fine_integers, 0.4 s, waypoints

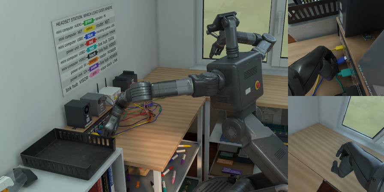R 397 -336 267, 35 21 -91, 52 -85 1, 6, tips 18 32 107, 18 63 107, 7 44 74, -10 40 66, -21 39 59. L 536 511 7, 45 11 -89, 46 -88 13, 0, tips 16 -40 107, 19 -53 109, 7 -45 63, -10 -43 56, -22 -42 51. Base. Camera -786 1531 907, 64 -66 -38, -73 -68 -6
39702,-33589,26686,-28594,-8080,-6104,642,1768,3188,10655,1781,6265,10743,666,4394,7427,-951,4015,6570,-2132,3917,5935,53597,51130,667,29404,7768,7450,0,1592,-3976,10673,1899,-5264,10878,653,-4511,6276,-984,-4272,5600,-2226,-4206,5108,0,0,0

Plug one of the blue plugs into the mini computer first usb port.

39727,-33594,26668,-28588,-8075,-6096,616,1762,3208,10651,1790,6286,10744,663,4403,7447,-955,4009,6534,-2072,3899,5912,53700,51208,991,29394,7750,7443,0,2304,-6817,8171,2614,-2458,8153,650,-4514,6269,-990,-4281,5581,-2196,-4211,5104,23,8,-3
